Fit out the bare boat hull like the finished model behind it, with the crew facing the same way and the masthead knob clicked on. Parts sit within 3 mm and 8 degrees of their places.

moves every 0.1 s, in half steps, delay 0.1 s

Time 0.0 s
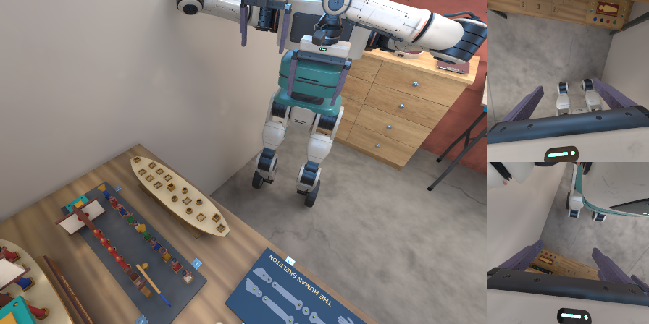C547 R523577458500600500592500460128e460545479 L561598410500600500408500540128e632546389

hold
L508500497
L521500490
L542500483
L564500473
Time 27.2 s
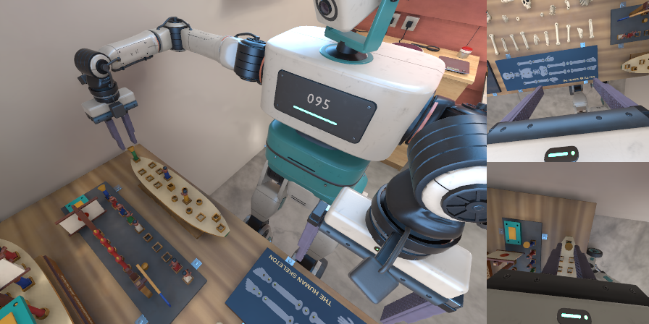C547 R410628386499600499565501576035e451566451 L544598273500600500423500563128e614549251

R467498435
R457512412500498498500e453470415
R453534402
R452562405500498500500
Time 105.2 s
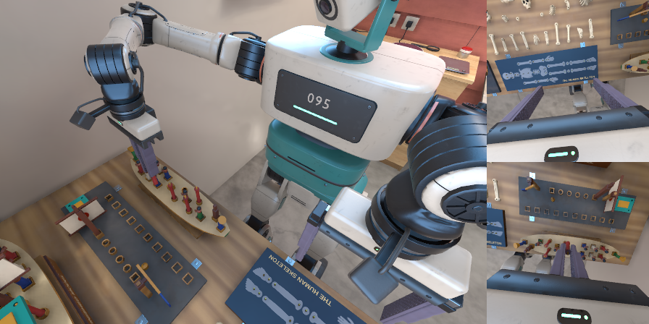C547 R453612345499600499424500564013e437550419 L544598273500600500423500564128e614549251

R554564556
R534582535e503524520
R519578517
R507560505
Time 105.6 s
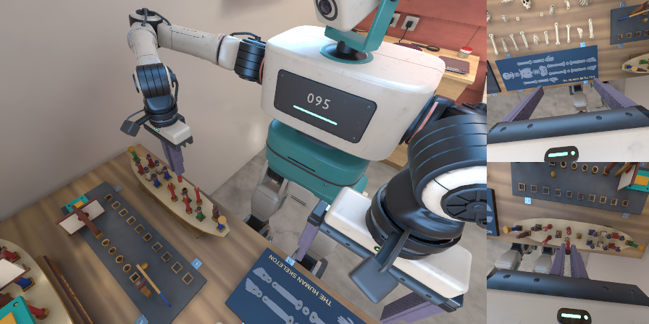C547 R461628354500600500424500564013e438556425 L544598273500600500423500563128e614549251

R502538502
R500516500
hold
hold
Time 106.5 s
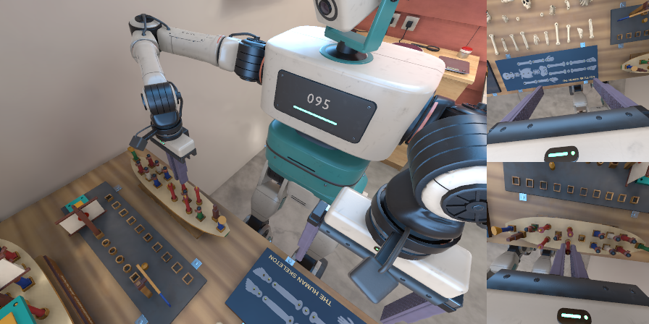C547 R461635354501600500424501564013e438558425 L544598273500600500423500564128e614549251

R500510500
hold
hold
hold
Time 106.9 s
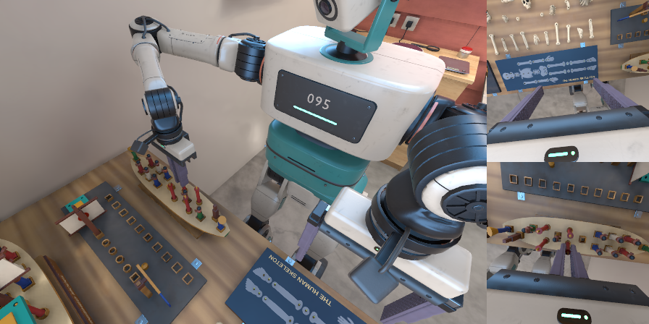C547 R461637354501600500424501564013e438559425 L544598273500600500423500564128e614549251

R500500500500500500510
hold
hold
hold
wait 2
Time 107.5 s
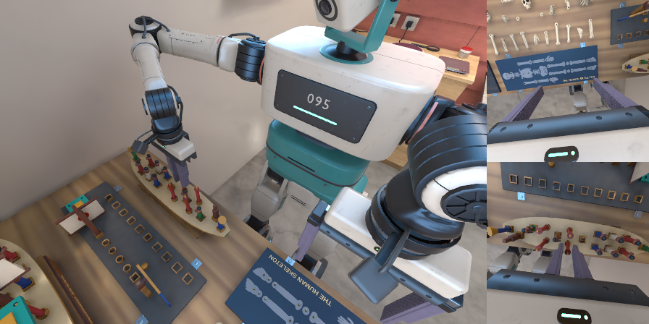C547 R461637354501600500424501564023e438559425 L544598273500600500423500564128e614549251

R500490500
R500472500
R498446500500498500540
R492420499500496500540
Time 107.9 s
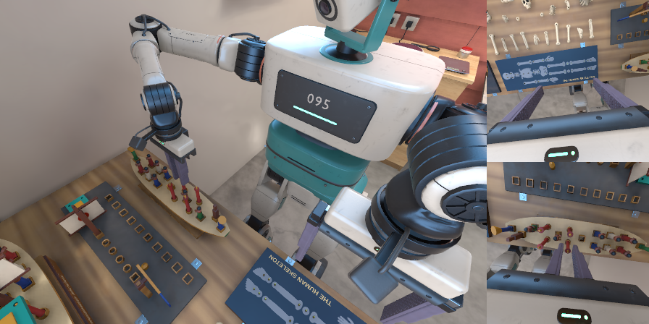C547 R461631354501600500423501564023e438557426 L544598273500600500423500564128e614549251

R471410497500486500540
R442416492500470500540e505476507
R413442488500452500540
R390478486500440500530
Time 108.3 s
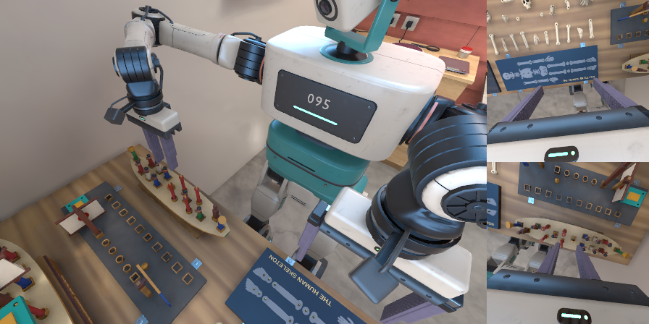C547 R449613352501600499411501546062e439553427 L544598273500600500423500564128e614549251

R378518486502432502500
R376554486500430502500
R376578486500430502500
R376590486500430502500
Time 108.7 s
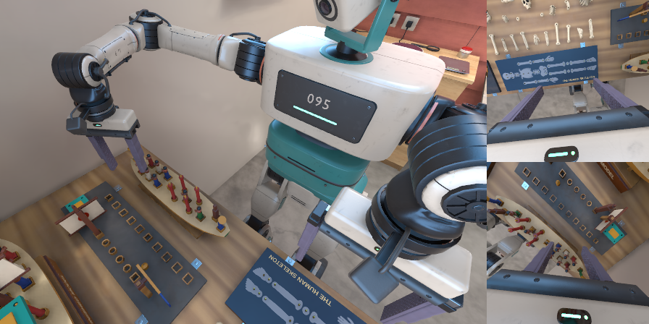C547 R419625349502600500401502489071e437557423 L544598273500600500423500564128e614549251

R376594484499428504500e487516449
R376594484499428504500
R382590485499434504500
R394584487498442502500
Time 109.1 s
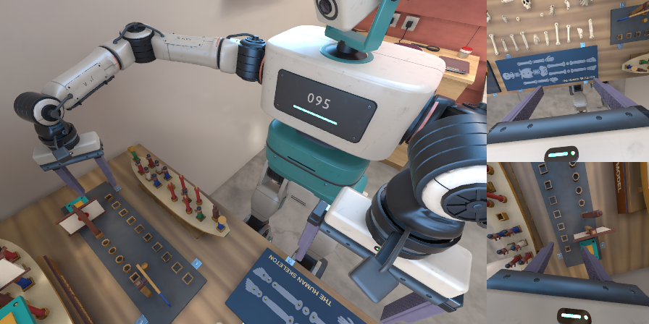C547 R396642347502600500416502446071e435562409 L544598273500600500423500563128e614549251

R407576489499450504500
R429564490499462504500
R450550492501474504500
R473530496
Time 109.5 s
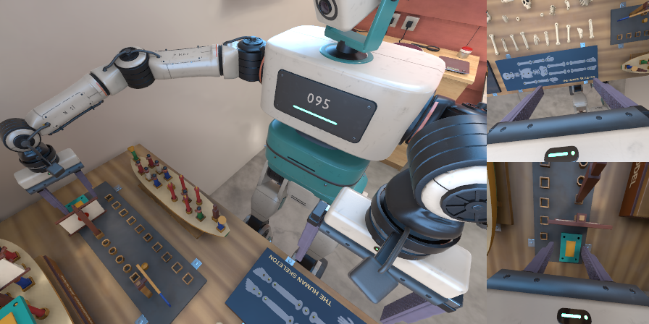C547 R380655345501600500435501424071e435571392 L544598273500600500423500563128e614549251

R492512499500496502500
hold
hold
R500510500
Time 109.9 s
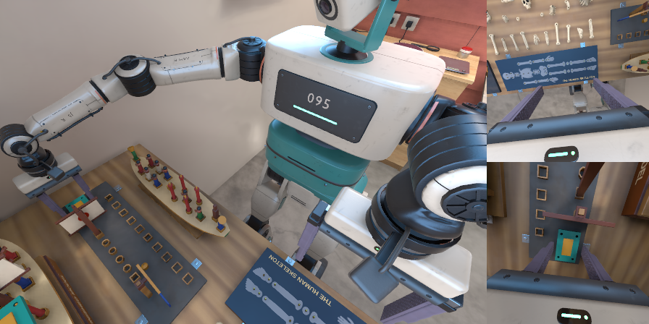C547 R379657345500600500437501423071e436572391 L544598273500600500423500564128e614549251

R500518502498502502500
R500522502
R498518502
R500512500
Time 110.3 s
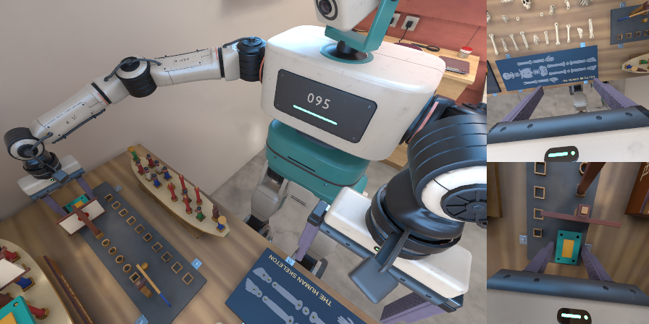C547 R379661345499600500436499423071e436574391 L544598273500600500423500564128e614549251

R502506500500500500460
R500502500500500500460
R500500500500500500460
hold
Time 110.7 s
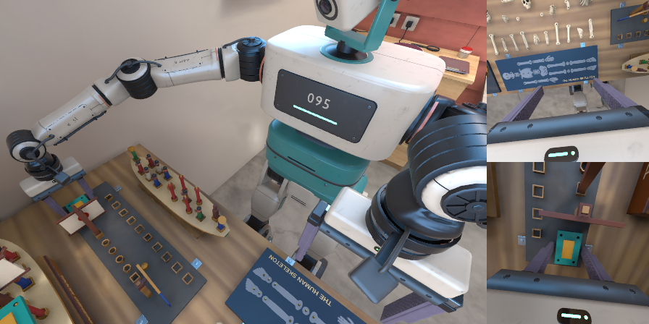C547 R379662345500600500436499423070e436574391 L544598273500600500423500564128e614549251

R500498500500500500460
R500500500500500500490
R500496500500500500490
R500480500500500500490
R500458500
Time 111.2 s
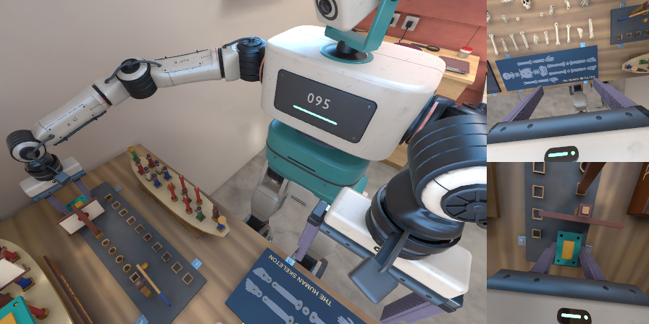C547 R379660345499600500436499423057e436573392 L544598273500600500423500564128e614549251

R504432501
R512412500
R540404499
R571404500
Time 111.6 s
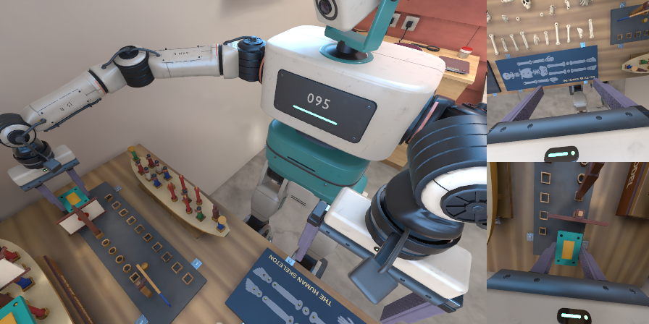C547 R382645345499600499436499423057e434564400 L544598273500600500423500563128e614549251

R600402502
R620402502e507456566
R628404501
R632412500
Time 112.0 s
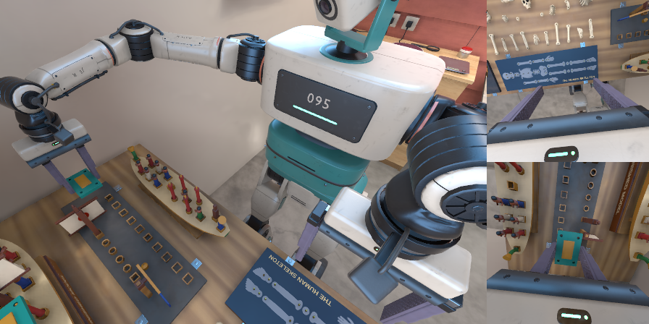C547 R404623345498600499436498423057e436555416 L544598273500600500423500563128e614549251

R632438500
R630468500
R630492500
R630508500e501492496
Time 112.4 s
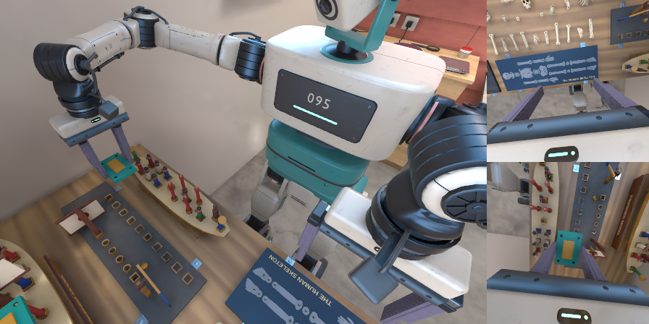C547 R432612345498600499436498423057e437552420 L544598273500600500423500563128e614549251

R628538501e500494486
R622566500
R593568499
R563554500
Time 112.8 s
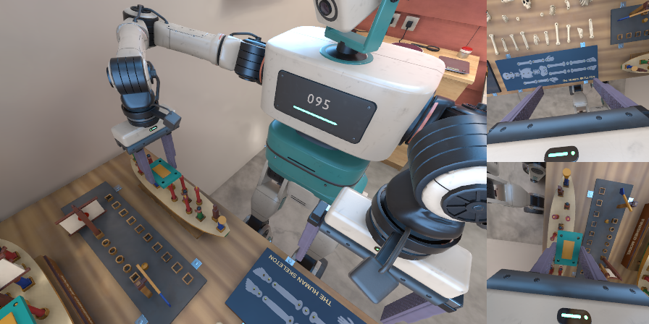C547 R459621345498600500436499423057e436552416 L544598273500600500423500564128e614549251

R532530499
R510510498
R502502500
hold
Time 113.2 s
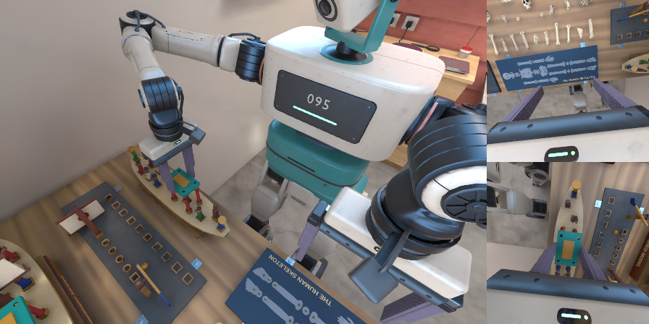C547 R465627345499600500436499423057e436554414 L544598273500600500423500564128e613549251

hold
R502502500502500500500
R502506500
R502512500
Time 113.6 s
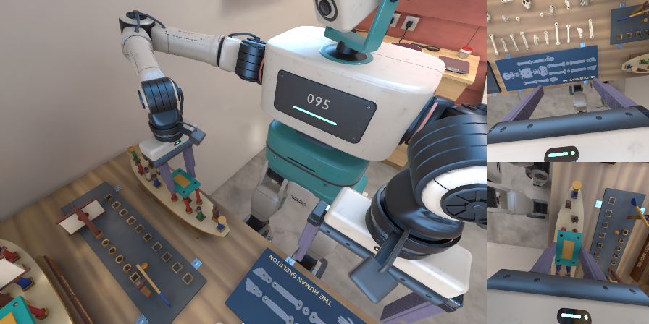C547 R465627345500600500436500423057e436554413 L544598273500600500423500564128e614549251

R502518500
R500516500
R500510500
R500504500
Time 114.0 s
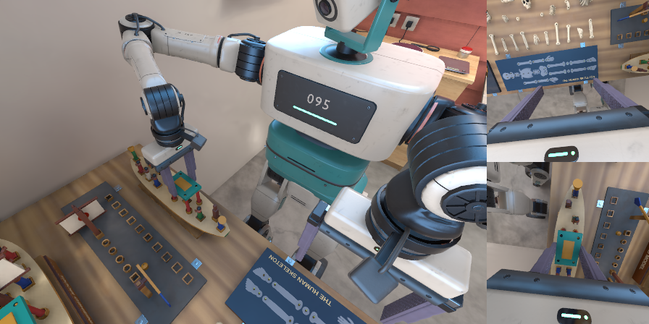C547 R465630345500600500436500423057e436555413 L544598273500600500423500563128e614549251

hold
hold
R500500500500500500510
hold
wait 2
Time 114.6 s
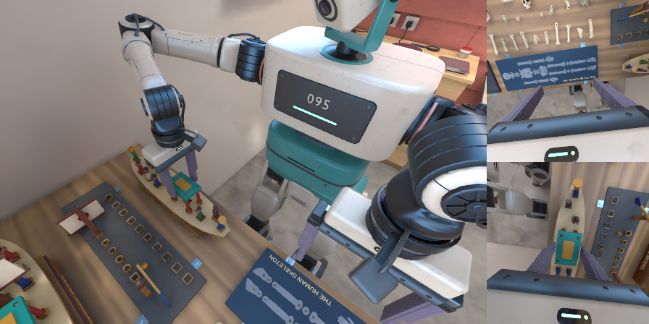C547 R465631345500600500436500423067e436555413 L544598273500600500423500563128e614549251

R500492498500500500461
R499474496500502500500
R495450485500512500500
R489428461500532500500
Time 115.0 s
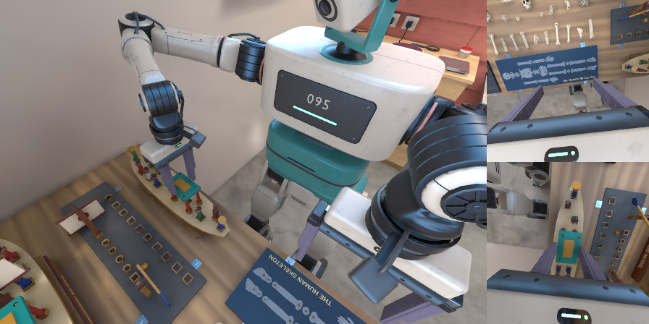C547 R464623342500600500430500428028e436553412 L544598273500600500423500563128e614549251

R483428434500552500500e505458444
R479454410500568500500e509460419
R476480394500576500500e511472409
R473494389500580500500
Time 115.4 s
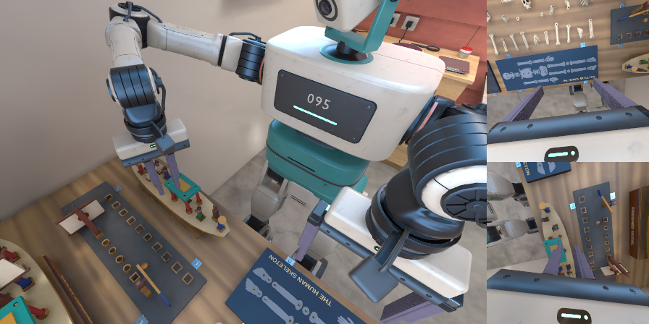C547 R459613322501600501404501473028e437545396 L544598273500600500423500563128e613549251

R471502387500580502500
R473506387498580502500
R473520389498580502500
R472548391498580502500
